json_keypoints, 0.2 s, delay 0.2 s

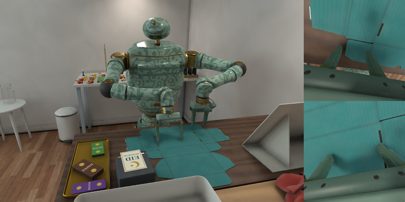R 570 -40 17, 40 0 -92, 1 -100 0, 107. L 467 155 28, 1 -7 -100, 0 -100 7, 58. Base. Camera 1383 -303 518, -92 19 -34, 21 98 0
{"right": {"points": [521.8, -40.6, 127.5, 569.4, 23.2, 17.5, 570.3, -103.7, 17.5]}, "left": {"points": [465.5, 163.1, 148.2, 466.8, 116.4, 31.1, 466.9, 194.0, 25.9]}, "base": [0.0, 0.0, 0.000]}

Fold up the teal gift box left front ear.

{"right": {"points": [523.4, -40.8, 112.8, 569.2, 22.7, 1.9, 570.0, -104.3, 2.3]}, "left": {"points": [466.3, 163.1, 138.9, 467.4, 116.4, 21.7, 467.5, 194.0, 16.5]}, "base": [0.2, 0.1, 0.000]}
